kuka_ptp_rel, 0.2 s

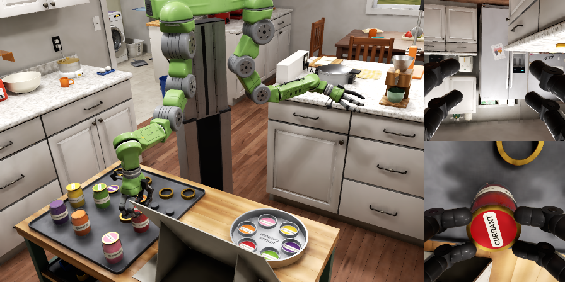R joints 49 5 45 53 133 130 -42, 388 -558 87, 0 0 -100, -58 82 0, 35, tips 19 -26 130, 18 25 130, -18 25 130, -18 -26 130. L joints 80 -31 48 78 74 -60 -138, 329 635 166, 77 54 -35, -57 82 0, 67, tips 18 42 147, 18 -42 147, -18 -42 147, -18 42 147. Torso joints 824. Base. Camera 1420 -846 883, -77 44 -46, 52 85 -5

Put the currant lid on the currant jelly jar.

R: GRIP(40.3)
R: SET_thumb({thumb_x 0.0, thumb_y -1.0, thumb_z 0.1})
R: SET_index({index_x 0.0, index_y 1.1, index_z 0.0})
R: SET_middle({middle_x 0.0, middle_y 1.0, middle_z 0.1})
R: SET_ring({ring_x 0.0, ring_y -2.3, ring_z 0.1})
L: GRIP(67.6)
